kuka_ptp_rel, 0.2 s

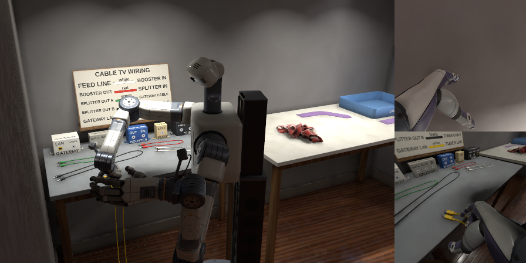R joints 96 8 -115 89 -94 110 41, 527 -122 46, 50 -31 -81, -62 -78 -9, 48, tips 15 4 124, 15 90 125, 7 44 74, -10 40 66, -21 39 60. L joints 19 36 71 124 78 -90 69, 370 502 386, 75 -66 1, -66 -75 -9, 96, tips 15 12 123, 21 -106 124, 4 -106 125, -13 -107 122, -28 -104 102. Torso joints 589. Base. Camera 197 1399 849, -6 -93 -36, -100 6 0

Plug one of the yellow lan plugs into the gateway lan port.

R: PTP_REL {A1 -0.02, A2 0.20, A3 -2.16, A4 -1.92, A5 -0.35, A6 -2.36, A7 -1.91}
R: GRIP(47.6)
L: PTP_REL {A1 0.06, A2 0.15, A3 -0.13, A4 -0.10, A5 -0.06, A6 0.04, A7 0.09}
SET_torso({t1 -1.0})
